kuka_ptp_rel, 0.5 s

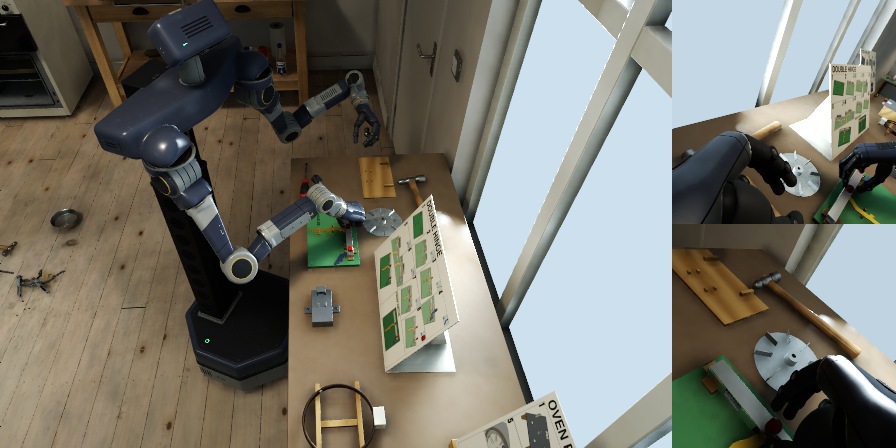R joints 10 38 -66 87 34 -64 16, 442 110 906, -11 11 -99, 70 71 0, 22, tips 15 29 124, 24 66 126, 6 65 125, -10 40 66, -22 39 59. L joints 83 36 -35 82 88 -106 -7, 386 376 1040, -7 -82 -57, -100 9 0, 22, tips 15 -29 124, 24 -65 125, 6 -66 125, -10 -40 66, -22 -39 59. Torso joints 651. Base. Camera 807 -908 2077, -25 63 -74, 93 37 0

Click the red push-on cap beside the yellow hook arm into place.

R: PTP_REL {A1 0.04, A2 -0.65, A3 -0.23, A4 -0.69, A5 -0.39, A6 0.93, A7 -0.39}
R: GRIP(16.4)
R: SET_thumb({thumb_x -0.1, thumb_y 4.2, thumb_z 0.0})
R: SET_index({index_x 0.0, index_y -6.7, index_z -1.1})
R: SET_middle({middle_x 1.0, middle_y -3.9, middle_z 0.0})
L: PTP_REL {A1 -0.02, A2 0.02, A3 0.00, A4 -0.05, A5 0.00, A6 0.02, A7 -0.02}
L: GRIP(22.2)
